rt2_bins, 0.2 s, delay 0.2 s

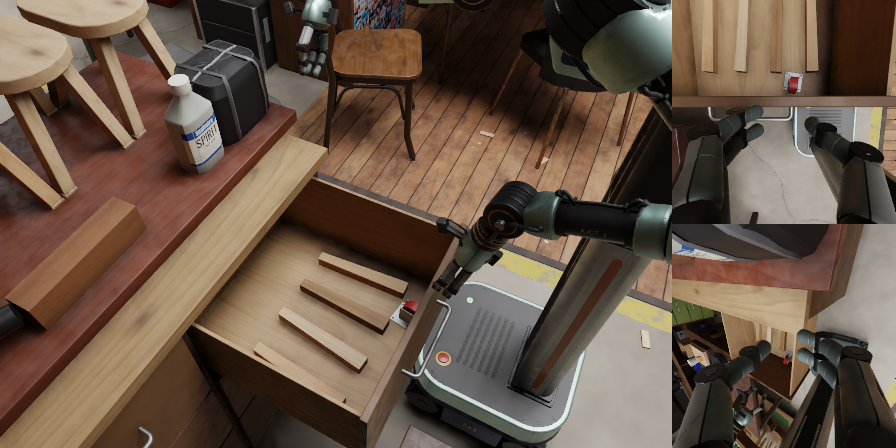R 621 15 448, -5 55 -83, 8 -83 -55, 28, tips 0 -23 145, 12 22 147, -12 22 146. L 158 268 269, 29 2 -96, -5 -100 -4, 45, tips 0 32 145, 12 -31 147, -12 -30 146. Camera 54 847 1096, 34 -55 -77, -87 -49 -4

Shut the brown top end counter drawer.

0 128 128 128 128 128 128 198 128 128 128 128 128 128 128 128 128 131 129 108 126 127 130 164 128 128 128 128 128 128 128 128 128
